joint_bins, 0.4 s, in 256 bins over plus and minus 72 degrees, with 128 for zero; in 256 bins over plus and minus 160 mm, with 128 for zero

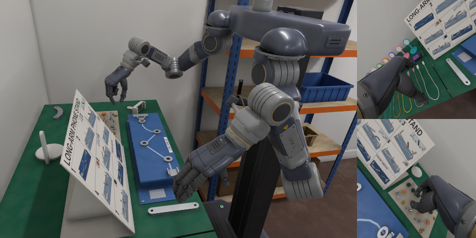R joints 54 55 -68 108 49 -82 16, 500 -184 171, -1 0 -100, 93 37 -1, 8, tips 15 30 125, 16 62 126, 6 44 74, -10 40 66, -21 39 60. L joints 95 40 -47 124 58 -106 -8, 337 398 207, 0 0 -100, -100 0 0, 96, tips 15 12 123, 21 -106 124, 4 -106 125, -13 -107 122, -28 -104 102. Torso joints 588. Base. Camera 528 809 613, -25 -85 -47, -97 25 6

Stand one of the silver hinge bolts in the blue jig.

120 117 116 112 119 148 117 15 128 128 128 128 128 128 128 128 129 128 128 127 128 128 127 128 128 128 128 128 128 128 255 128 128 128 128 128 128 128 128 128 128 128 128 128 128 128 127 128 128 128
